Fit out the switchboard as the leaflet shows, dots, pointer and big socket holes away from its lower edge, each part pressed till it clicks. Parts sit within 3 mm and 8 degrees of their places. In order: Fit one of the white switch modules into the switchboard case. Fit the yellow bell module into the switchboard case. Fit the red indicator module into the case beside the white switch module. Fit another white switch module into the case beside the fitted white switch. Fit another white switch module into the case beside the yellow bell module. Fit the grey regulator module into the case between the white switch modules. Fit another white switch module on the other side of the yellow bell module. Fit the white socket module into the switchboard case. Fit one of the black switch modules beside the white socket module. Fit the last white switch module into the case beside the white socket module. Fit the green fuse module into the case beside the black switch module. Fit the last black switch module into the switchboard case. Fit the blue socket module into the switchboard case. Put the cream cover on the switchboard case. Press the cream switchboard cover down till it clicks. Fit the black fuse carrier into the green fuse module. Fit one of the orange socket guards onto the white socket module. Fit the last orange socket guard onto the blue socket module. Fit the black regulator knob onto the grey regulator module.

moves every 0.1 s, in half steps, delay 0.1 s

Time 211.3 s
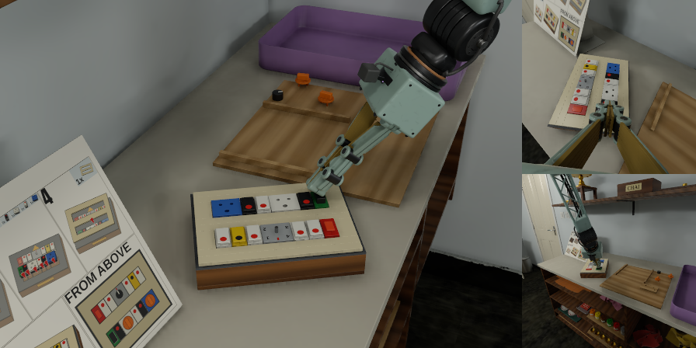C534 R523668488440580492487500599000e617494470

hold
R499504498
hold
hold
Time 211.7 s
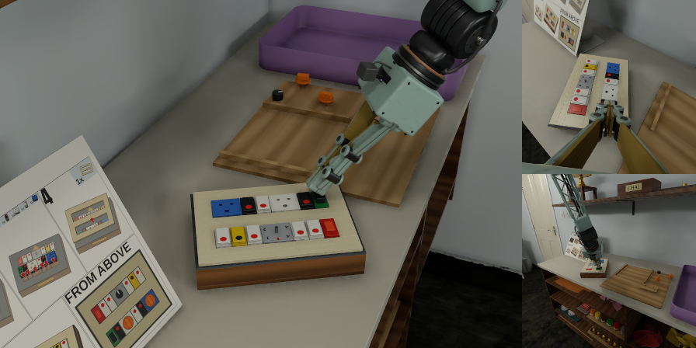C534 R523668489441580492487500599000e617494469

R502496499
R502490499
R500490500
hold
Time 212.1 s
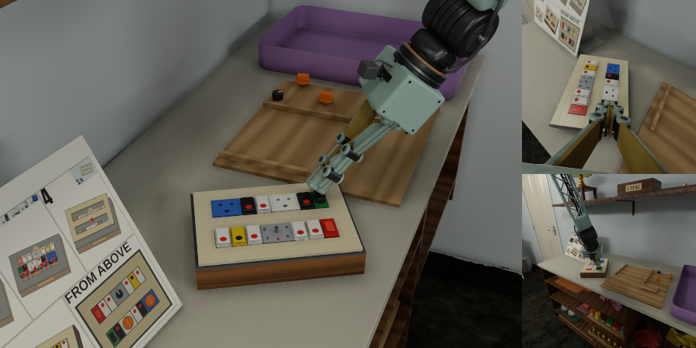C534 R524667488441580492487500599000e617493469

hold
R500498500
R500498503500500500525
R500494517
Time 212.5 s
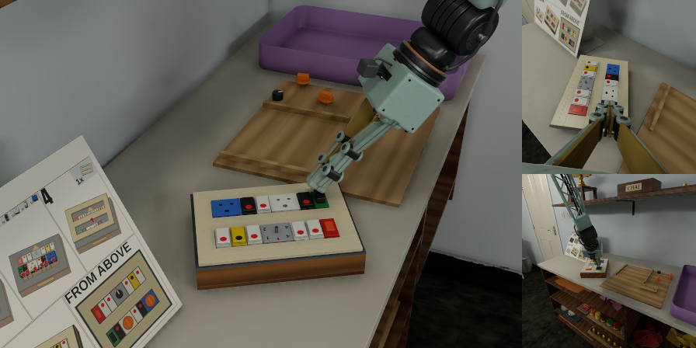C534 R523667488441580492487500599000e618493469

R503490538498500501500
R504488569495500506500
R502492598492500509500
R501496623490500510500
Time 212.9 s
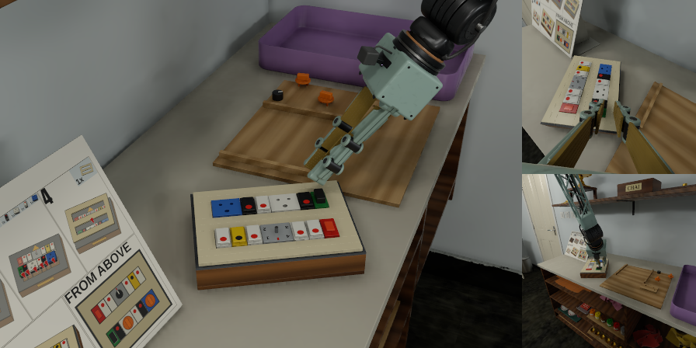C534 R524665498439579491487501599025e620493474

R503498632490500510500
R504496636492502509500
R502498638492502506500
R501498636492502503500
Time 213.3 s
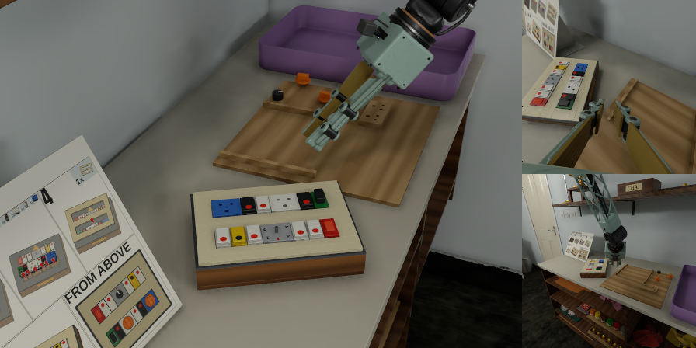C534 R524664525435575485487508599025e627501492

R501502636496504501500
R499500637498506497500
R498500636499508496500
R496502637501510492500
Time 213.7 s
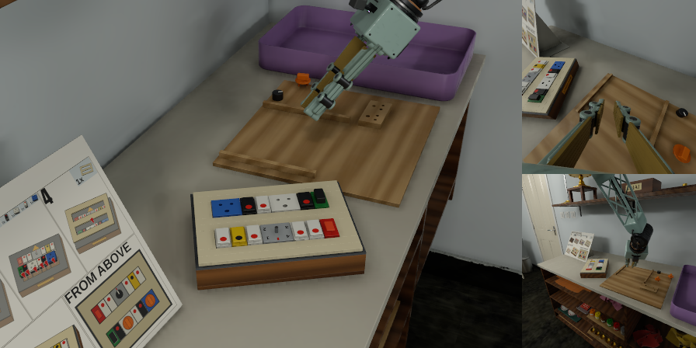C534 R525664554437576482488513598025e632513507

R496502637503512490500
R495502638505516486500
R495506635508518484500
R492506635511522484500
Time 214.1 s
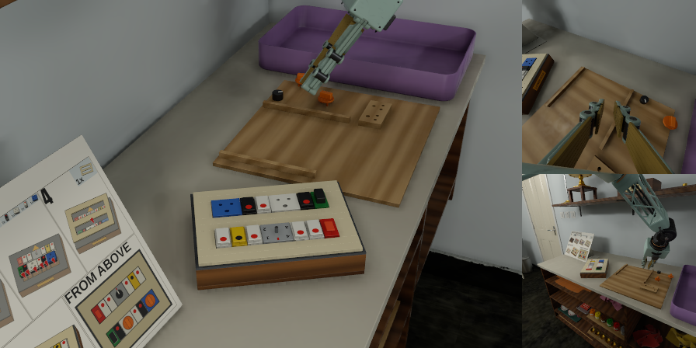C534 R525665582444582486497514599025e634527518

R492508635513526483500
R492512630514528482500
R491516619517528483500
R490522592518524487500
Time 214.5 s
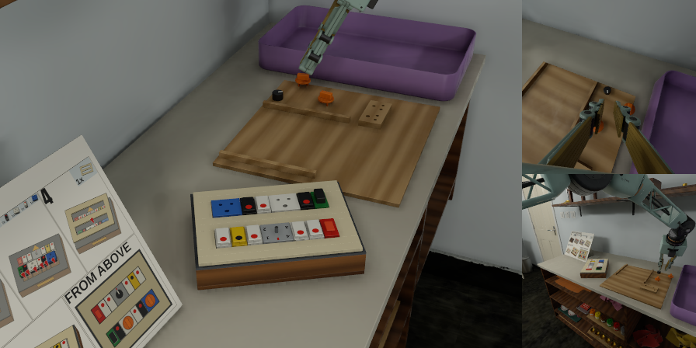C534 R525667609456590498514509599025e632545524

R491524562514520492500
R490524530510512497500
R490520510
R493514498
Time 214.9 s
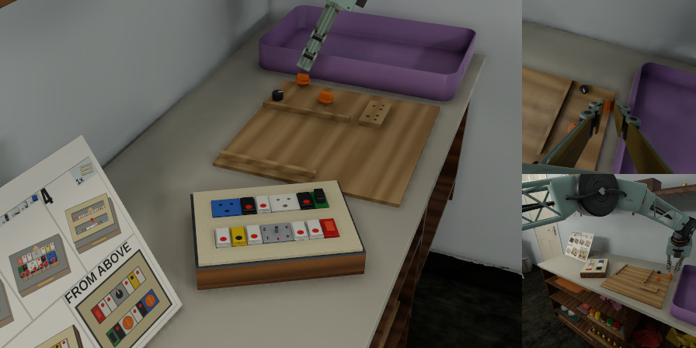C534 R525671621462592508524502597025e629560526

R495506496
R498502497
hold
hold
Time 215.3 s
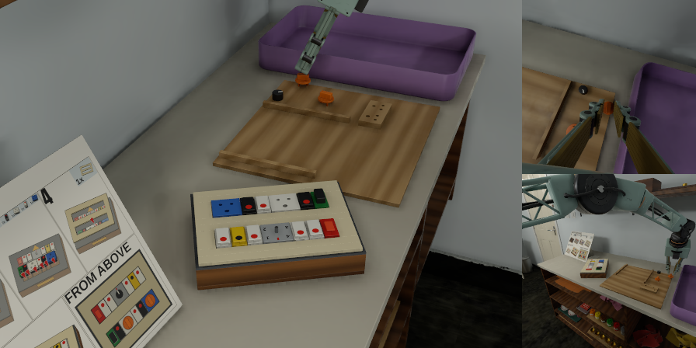C534 R524673621461592510525500597025e628559526

hold
hold
R497512500500498500500
R497524500500496500500
R500532500
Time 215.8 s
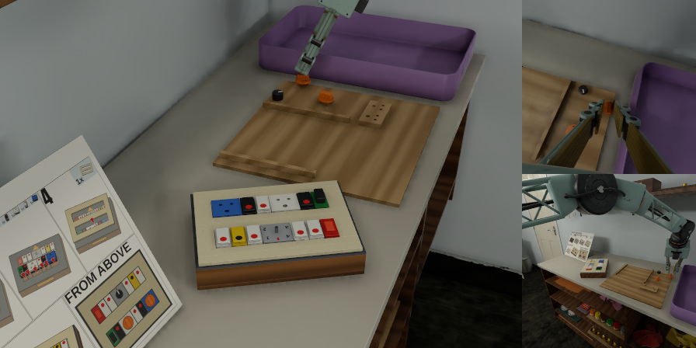C534 R524674620461592510524500597025e628559526

R500526500
R500514500
hold
hold
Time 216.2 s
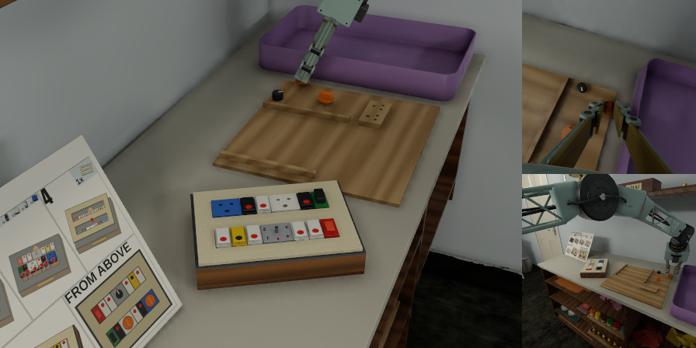C534 R523679620461592509523500597025e627563526

hold
R500502500500500500490
R500502500500500500490
R500502500500500500490
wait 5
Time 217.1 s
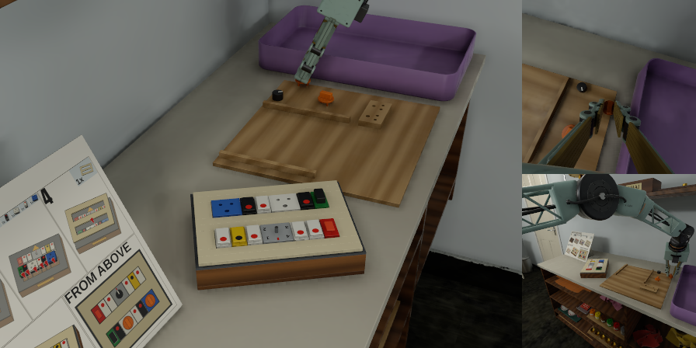C534 R524679620461592509523500597025e628563526

R500502500500500500485
R500502500
hold
hold
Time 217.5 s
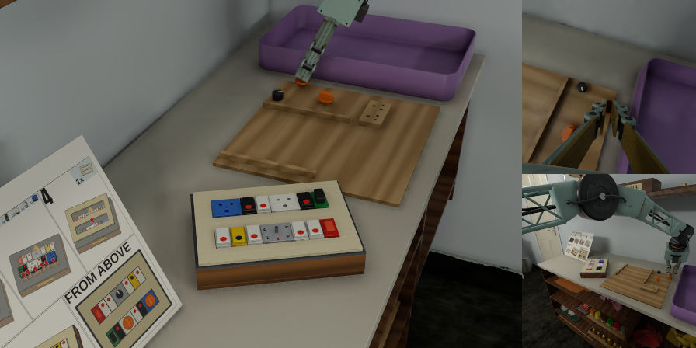C534 R524679620461592509523500597011e627563526

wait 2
R499486496
R498470484499502498500
R494456452496510495500
R488454419492520489500
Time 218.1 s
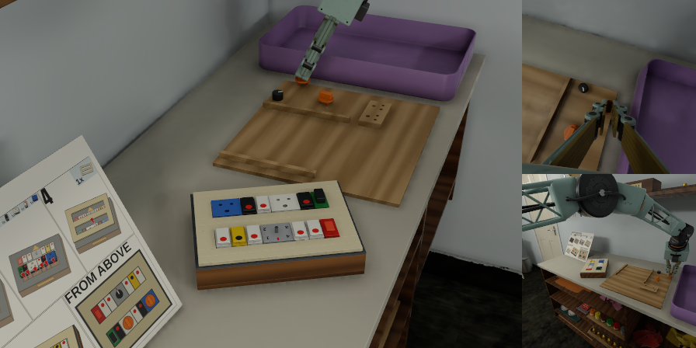C534 R524676619461592509524500597010e628559526

R485462389490528483500
R483466376487532479500
R483474369490536480500
R483478369490536480500
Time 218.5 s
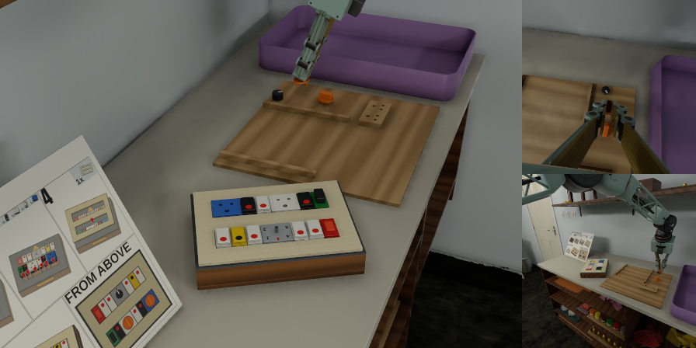C534 R521668599469594510541504591010e622539513

R482482367494536482500
R482484367497536482500
R482486364499536486500
R482488367501536487500
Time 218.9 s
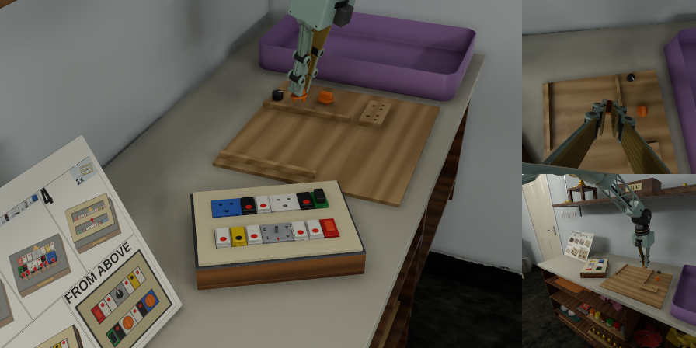C534 R518665572481597514564502577010e614524496

R483490366503536488500
R484492367506536491500
R483492366508536494500
R483494366508534497500
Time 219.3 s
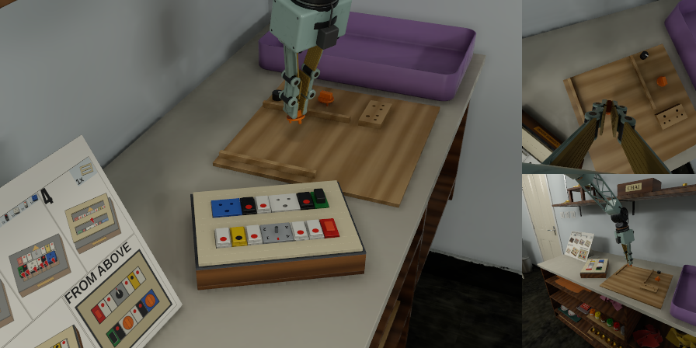C534 R514663545491597520581496558010e606514477

R483496366509532498500
R484498367510532500500
R484498367511530504500
R486500369510530507500
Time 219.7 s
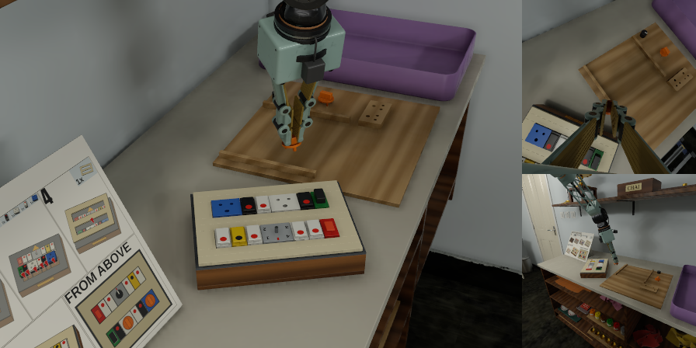C534 R511662517495596529593493537010e600508457

R489504377509526508500
R490508388509522508500
R491510417505516506500
R494514445502512506500
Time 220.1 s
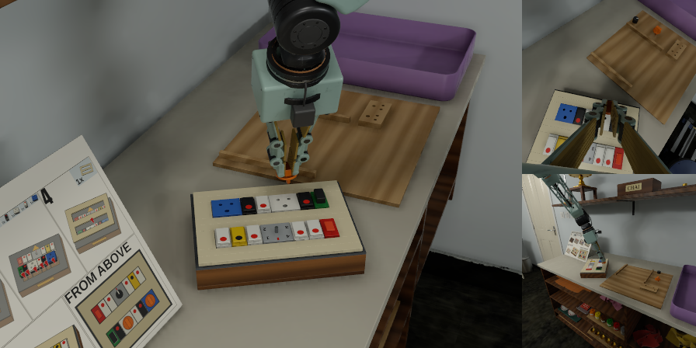C534 R509662492495593538598497519010e596504438

R498516474
R498516491
R500512500
R500508503
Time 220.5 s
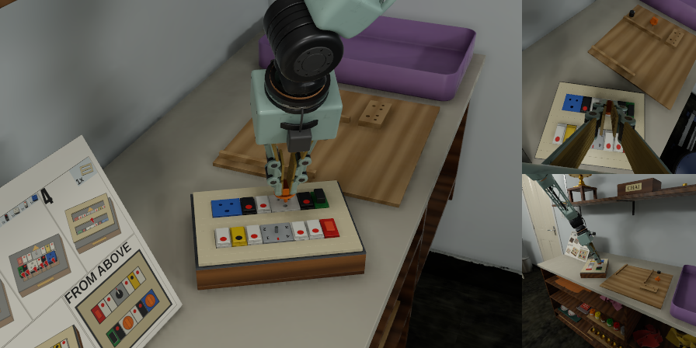C534 R508665484495592539599500513010e594505433

hold
R500502500
hold
hold
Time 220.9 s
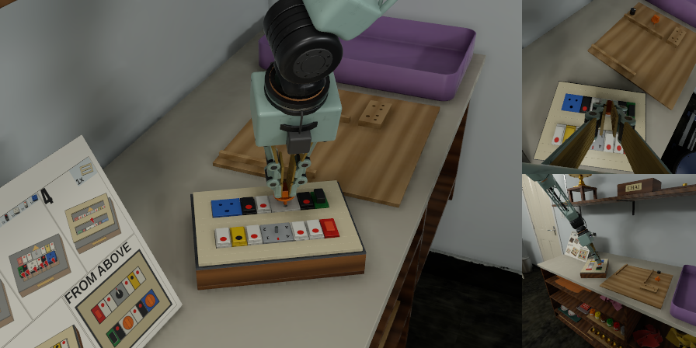C534 R508666484495592539599500513010e594505433

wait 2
R500504500
R500508500503502500500
R500512500
R500512500
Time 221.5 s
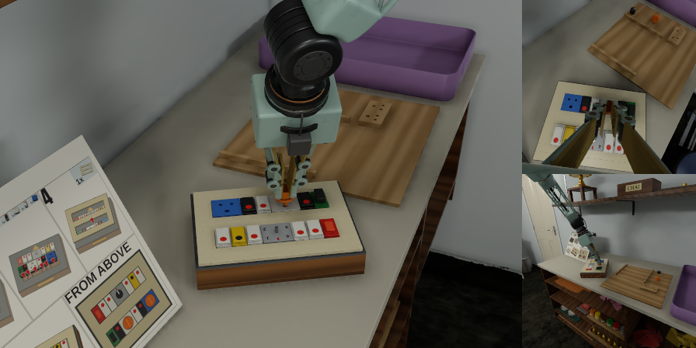C534 R508667484495592539599500513010e594506433

R501512502
R500512500
R500512500
R500512500
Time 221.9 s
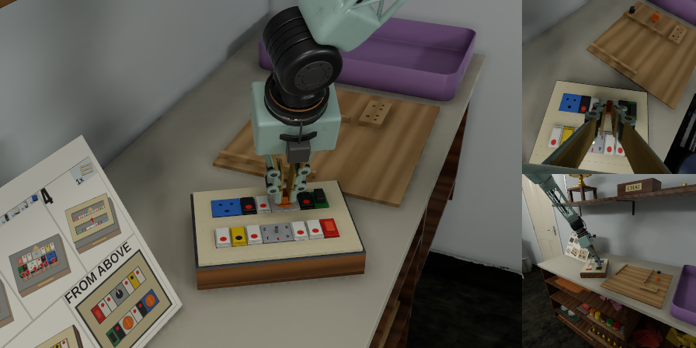C534 R508670484495592540599500513010e593508433

R501516502
R501520502
R501524502
R501528502
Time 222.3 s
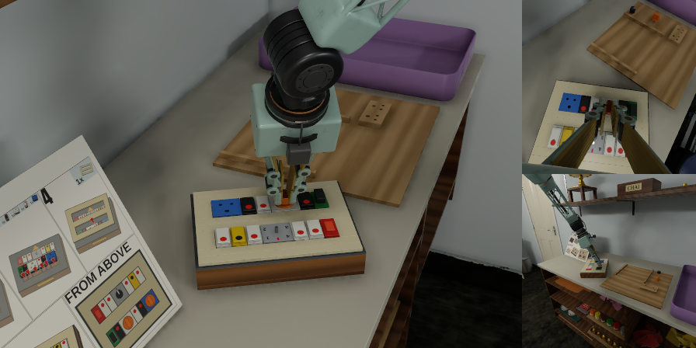C534 R508670484495592540599500513010e592508433

R500532500
R500536500
R500502500
hold
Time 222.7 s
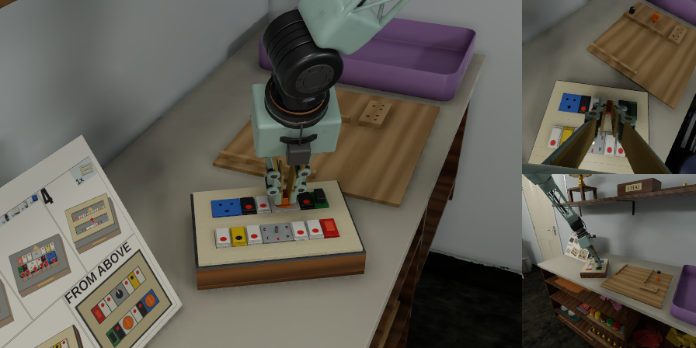C534 R508670484495591541599500512010e592508433

hold
hold
hold
hold
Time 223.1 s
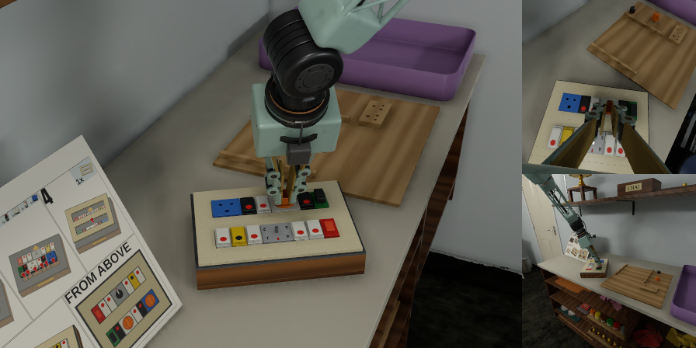C534 R508670485495592540599500513010e592508433

R500500500
hold
hold
hold
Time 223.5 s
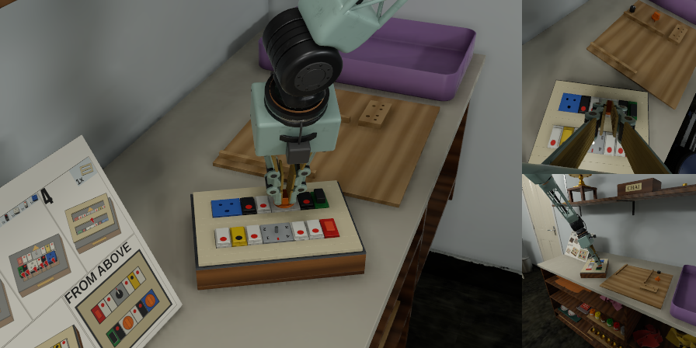C534 R508670485495592540599500513010e593508433

R500500500500500500514
hold
hold
hold
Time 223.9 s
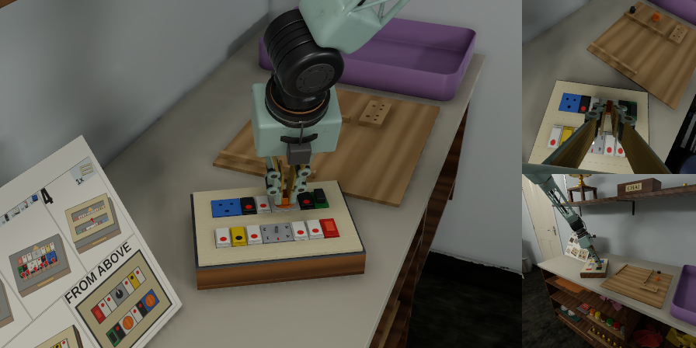C534 R508670485495591540599500513010e593508433

hold
hold
hold
R500498500
R500492500
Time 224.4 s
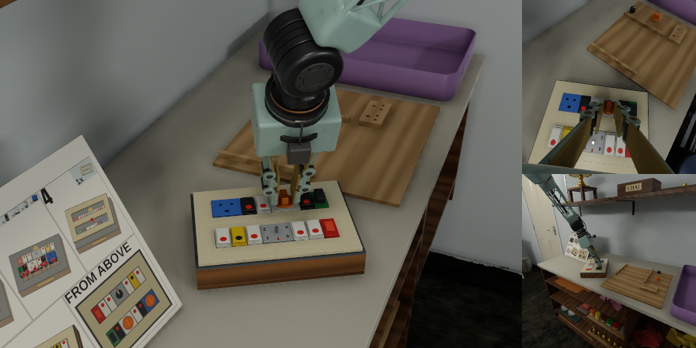C534 R508670485495592540599500513025e593508433

R501480502
R504460505499498498500
R510432517499498496500
R522414536500496493500
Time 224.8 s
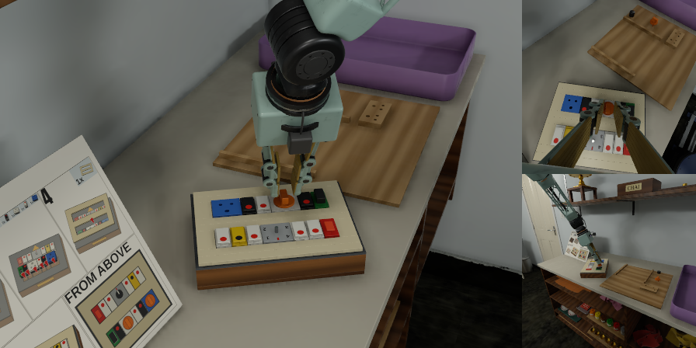C534 R508664485495592540599500514025e594505433

R537416564498490487500
R551434589496486481500
R557460607492482479500
R557480615492480479500
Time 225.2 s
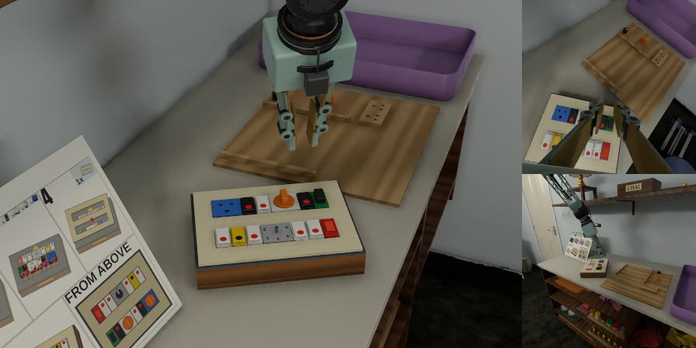C534 R516648500500592538597491522025e602495439

R558498619489478478500
R555510618486478481500
R553516620485476483500
R552522618485474486500
